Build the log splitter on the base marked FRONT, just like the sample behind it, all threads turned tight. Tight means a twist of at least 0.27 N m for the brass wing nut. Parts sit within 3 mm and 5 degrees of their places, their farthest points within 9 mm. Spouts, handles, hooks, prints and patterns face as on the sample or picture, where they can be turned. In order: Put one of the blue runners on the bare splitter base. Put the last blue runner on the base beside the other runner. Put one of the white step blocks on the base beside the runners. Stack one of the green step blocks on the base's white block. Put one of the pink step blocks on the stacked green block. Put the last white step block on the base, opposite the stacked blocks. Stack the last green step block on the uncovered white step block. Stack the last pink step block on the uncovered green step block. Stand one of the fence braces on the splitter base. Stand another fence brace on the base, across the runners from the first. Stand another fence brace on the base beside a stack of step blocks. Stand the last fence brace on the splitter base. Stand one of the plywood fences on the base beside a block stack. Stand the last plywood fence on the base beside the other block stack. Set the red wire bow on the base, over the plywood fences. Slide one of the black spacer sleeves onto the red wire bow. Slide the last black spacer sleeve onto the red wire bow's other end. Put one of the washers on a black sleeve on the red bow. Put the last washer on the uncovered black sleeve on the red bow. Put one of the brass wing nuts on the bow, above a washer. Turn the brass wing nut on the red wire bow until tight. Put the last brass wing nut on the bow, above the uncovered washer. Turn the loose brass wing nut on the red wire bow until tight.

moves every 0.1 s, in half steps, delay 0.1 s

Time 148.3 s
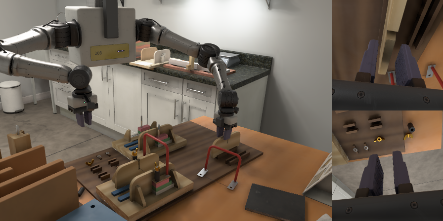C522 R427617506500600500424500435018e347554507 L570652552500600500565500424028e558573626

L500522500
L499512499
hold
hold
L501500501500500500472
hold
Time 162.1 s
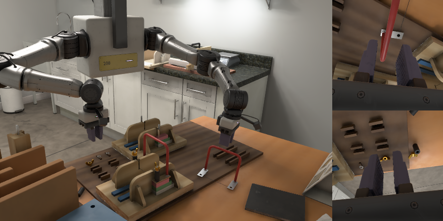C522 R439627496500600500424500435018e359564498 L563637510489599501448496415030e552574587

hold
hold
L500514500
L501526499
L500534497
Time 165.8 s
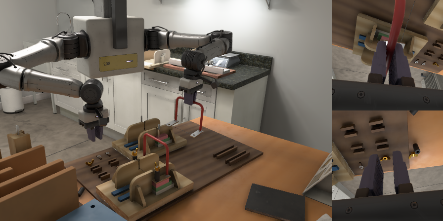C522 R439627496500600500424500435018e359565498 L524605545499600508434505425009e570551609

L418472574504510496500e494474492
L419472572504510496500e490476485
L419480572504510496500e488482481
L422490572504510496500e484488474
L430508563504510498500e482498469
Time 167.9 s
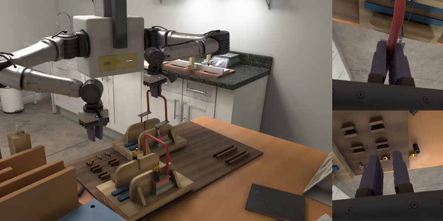C522 R439627496500600500424500435018e359564498 L493611574506599511425512435009e565552600

L498510496
L498510496
L500508497
L500508500
L500510500
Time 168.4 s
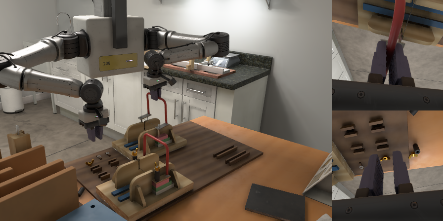C522 R439627496500600500424500435018e359564498 L493614574507599511425512436009e564554600

L500510500
L499510499
L499510499
L500508500
L500504500
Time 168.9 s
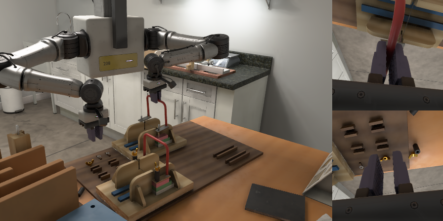C522 R439627496500600500424500435018e359564498 L493617574506599511424512436009e564556599

hold
hold
L500500500499500501500
L503504506493500504500
L506510511489498506500
L508514515486498506500
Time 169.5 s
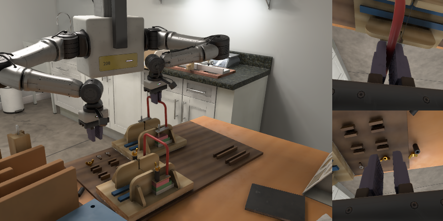C522 R439627496500600500424500435018e359564498 L494618575504600507425507435009e566558602

L506516517486500506500
L505522513490500505500
L503526506494500503500
L500526503
L500518500
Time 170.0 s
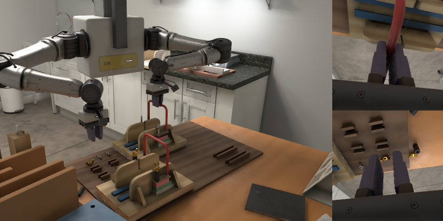C522 R439627496500600500424500435018e359564498 L495625578500600499424499434009e569563608

L500508500
hold
hold
L500502500500500500510
L500500500500500500509
hold
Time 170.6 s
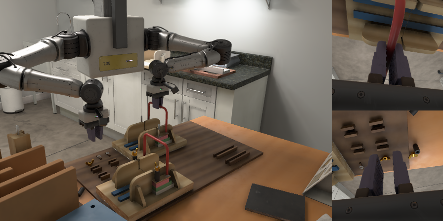C522 R439627496500600500424500435018e359564498 L495626577500600499424499435009e569564608

hold
L500500500
hold
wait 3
R497504494500486500512 L500480500
R493510490499468499500 L504460501
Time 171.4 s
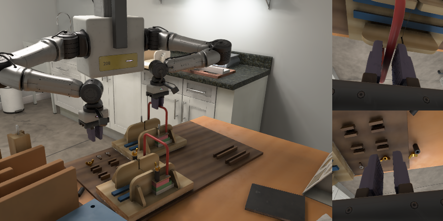C522 R439627496500600500426500432018e359565498 L494624578500600499424499435018e569563608

R489516482499448499500 L524444509
R485520478499432499500 L550442519
R485522475500422497500 L576456530
R482524475498418496500e486496506 L592476536
R482524472498418496500 L599490540501500499500
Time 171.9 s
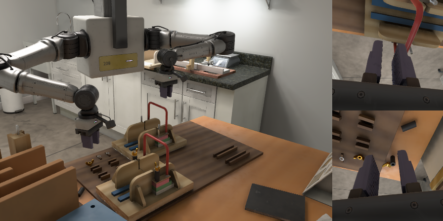C522 R435633490502600500479501402030e355565499 L509612583500600499424499434018e578554628

R482522472500418497500 L600494542
R482524472500418497500 L599496540
R482524475500418497500 L599496540e506492626
R482524475500416497500 L600496539
R484524474500416497500 L602494538
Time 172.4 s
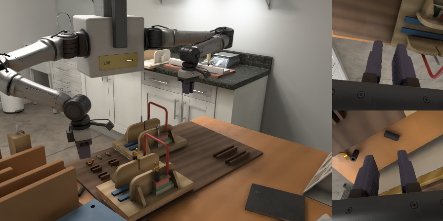C522 R430639483505600503552500415030e353566500 L536611594500600499424500434018e581552662

R481530474501418499500 L599496540
R481538474501418499500 L599498540503500500500
R482558475503420500500 L595510536
R485578478503428500500e528522491 L585522532
R488588483501448499500 L556530522
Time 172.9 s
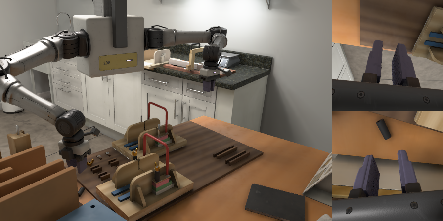C522 R425653476502600508596501471030e356570499 L562612604500600500424500434018e576555684

R493588490501468499500 L526532510
R496570496500486500500 L507522504
R500546497
R501524499
hold
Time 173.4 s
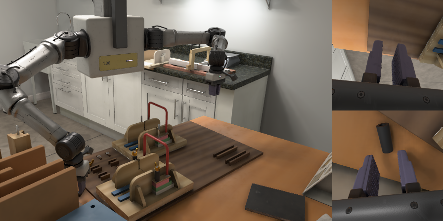C522 R425669475501600509599500485030e362577499 L565617606500600500424500434018e576557685

hold
hold
R500514500
R500528500
R501534501
R501530501
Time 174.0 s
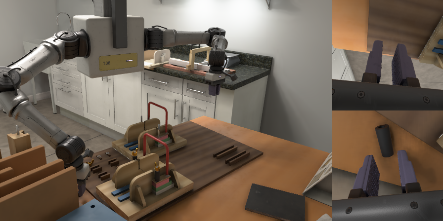C522 R425672475501600509599500485030e363580499 L565617606500600500424500434018e576557685

R500518500
R500506500
hold
R500500500500500500482
hold
hold
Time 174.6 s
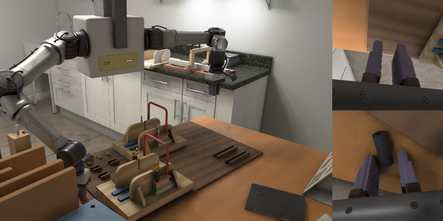C522 R425676475501600509599500485030e364581499 L565617606500600500424500434018e576557685

hold
hold
hold
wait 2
R500480500
R500454500
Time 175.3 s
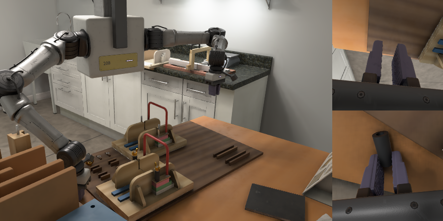C522 R425675475501600509599500485016e364580499 L565617606500600500424500434018e576557685

R499424499
R499404499
R500392500e468448503
R500390500e469446504
R500388500
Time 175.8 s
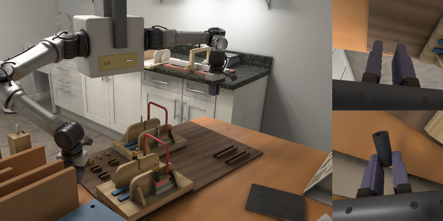C522 R425652475501600508599500485016e355568499 L565617606500600500424500434018e576556685

R503390503500502500500
R512392511496510502500
R522400520487522505500
R537422537478536506500
R551446551471550511500
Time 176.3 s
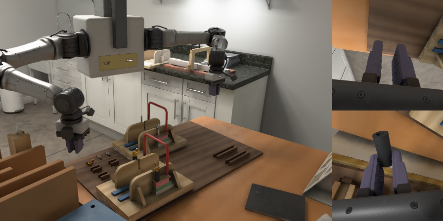C522 R428624478500600501597500474016e352559500 L565617606500600500424500434018e576556685

R559472560468556517500
R559490560468558519500e594488464
R556500560470558521500e613494466 Le503498500
R553502560473558526500
R555502565476558529500e641494478
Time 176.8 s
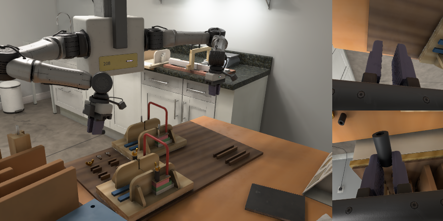C522 R442618494477595478571501430016e377558492 L565617606500600500424500434018e576556685

R555504567480558530500e653472492 Le500500500
R553500566483560533500e659456506
R552500568486560536500e654452520
R553500569488558536500e648456535
R553500572494558536500e632478541
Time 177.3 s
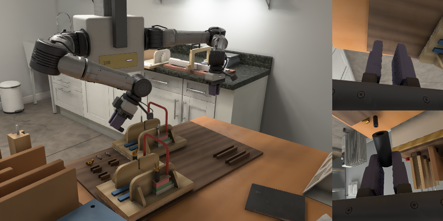C522 R457619512439578485525501403016e418548495 L565617606500600500424500434018e576557685

R556498572498558537500
R556500574501558537500
R556500577507558537500
R558498576511558535500
R561498576515558533500
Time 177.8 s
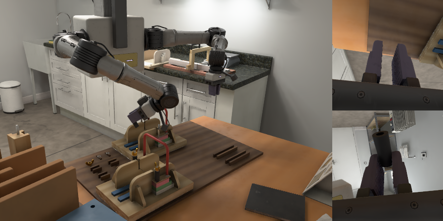C522 R472619531418552525471501404016e441557504 L565617606500600500424500434018e576556685

R563498576518558533500
R563498576522558532500
R565500574525558529500
R562512569525554523500e512556519
R556524560523548519500
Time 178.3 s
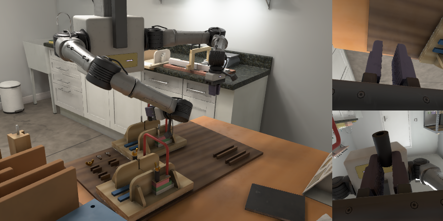C522 R489618551434519572427501432016e448572511 L565617606500600500424500434018e576556685

R537532540516534512500
R516534521509518505500
R504524507
hold
hold
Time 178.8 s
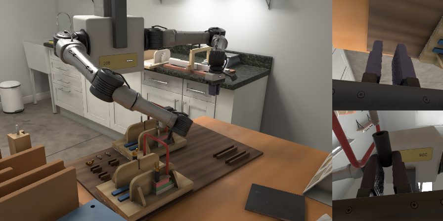C522 R496625559449507586414501449015e449581514 L565617606500600500424500434018e576556685

hold
hold
R501504499503500500500
R503508497
R501512499
R501512499
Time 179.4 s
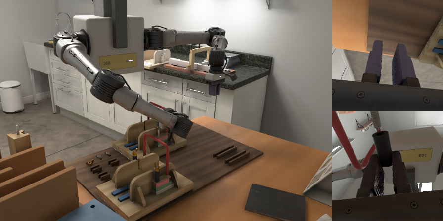C522 R496626558449506586414502449015e449582515 L565617606500600500424500434018e576556685

R500512500
R500512500
R499512499
R500512497
R501512499
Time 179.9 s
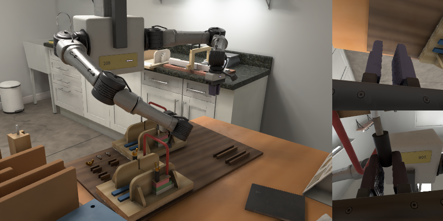C522 R496630558449506586414502449015e450585516 L565617606500600500424500434018e576556685

R500512500
R499512499
R499512499
R500510500
R500510500
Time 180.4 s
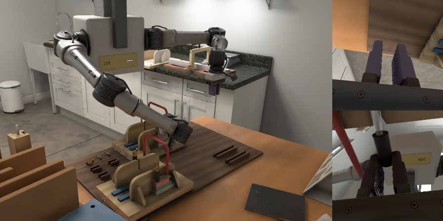C522 R496633558449506586414502449015e450587518 L565617606500600500424500434018e576556685

R500510500
hold
hold
hold
R500508500497500500500
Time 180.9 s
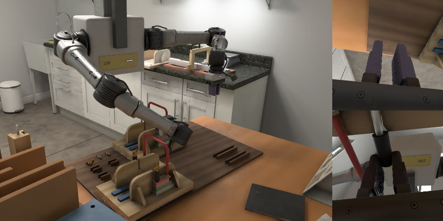C522 R496634558449506586414502449015e451588518 L565617606500600500424500434018e576556685

R500518503494500500500
R500528503
R499530501497500500500
R499524501 L500500500
R500516500
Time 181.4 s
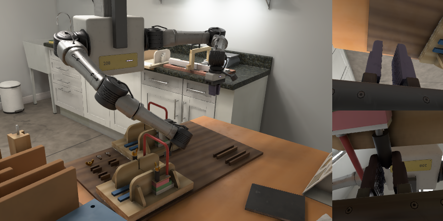C522 R496640559449508586414500449015e452591521 L565617606500600500424500434018e576556685

R500510500
hold
hold
R500500500500500500510
R500500500500500500509
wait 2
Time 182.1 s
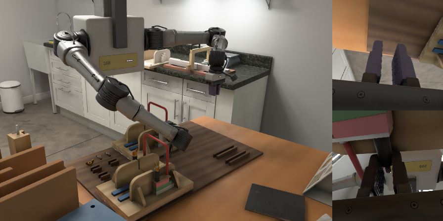C522 R496641559449508586414500449019e452592522 L565617606500600500424500434018e576556685

hold
R500498500
hold
hold
hold
R500480500
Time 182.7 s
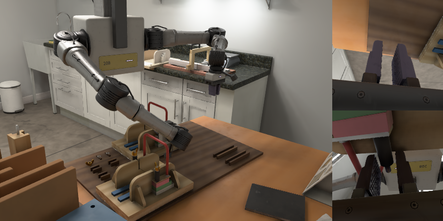C522 R496641559449508586414500449024e452592522 L565617606500600500424500434018e576556685

R500454500
R497424497499500499500e490440461
R494402495497496497500
R478398480490486493500
R461410463483476486508
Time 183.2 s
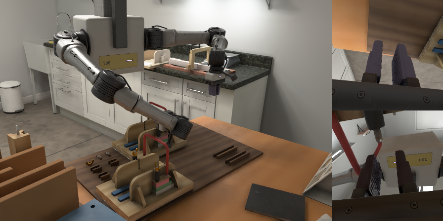C522 R495624558447511584415500447024e448575512 L565617606500600500424500434018e576556685

R440436444475464480500
R428464433472454474500
R423488428471450470500
R424504426473450467500e457436473
R425510425476450464500
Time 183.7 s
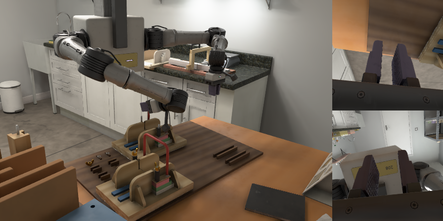C522 R478612542427542554441501420032e438554503 L565617606500600500424500434018e576556685

R428510425480448462500
R430510426483450460500
R431510427486450459500
R431508427490450458500
R432508429496450458500e387470477
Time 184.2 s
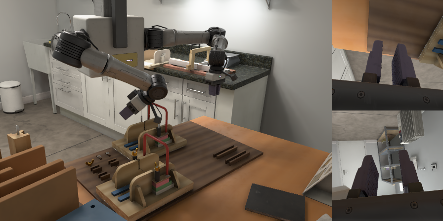C522 R459615522434574512483500401032e416544495 L565617606500600500424500434018e576556685

R434508430499450458500
R437506433501450458500
R437506433507452457500
R435508434511452459500
R436520437514450461500
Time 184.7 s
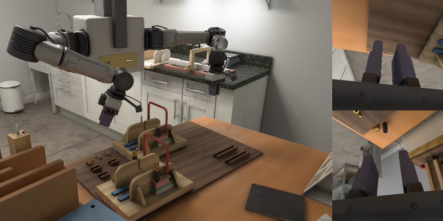C522 R441617504469595491529501404032e377542493 L565617606500600500424500434018e576556685

R438536440516450463500
R446562450517458470500e394540532
R458586460515468478500e440538520
R477602478509480487500
R491610492504492493500
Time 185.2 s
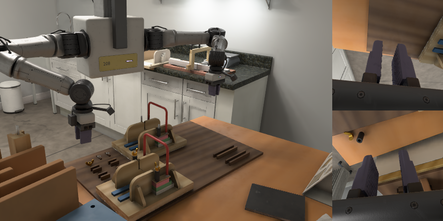C522 R427632491498600499561500421032e354553499 L565617606500600500424500434018e576556685

R499612499e525558491
R500604500e524558492
R501580501e525546493
R501554501e521528495
R501526499e511510497
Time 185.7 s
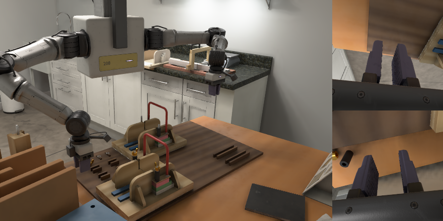C522 R427658490500600500563500422032e360565497 L565617606500600500424500434018e576556685

hold
hold
R499500501
B499499500
B490498500
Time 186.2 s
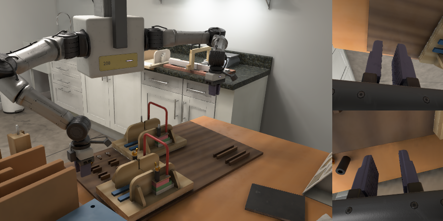C522 R427660490500600500563500422032e360566497 L565617606500600500424500434018e576556685

B476495500
B462491500
B453489500
B454489500
B463491500
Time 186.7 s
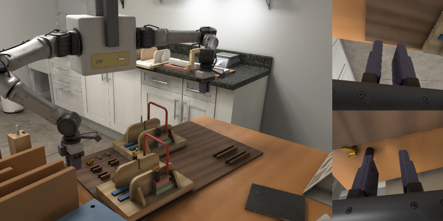C522 R412660504500600500563500422032e346566510 L550617619500600501424500434018e561556698

R504498496 B479495500
hold
hold
hold
hold
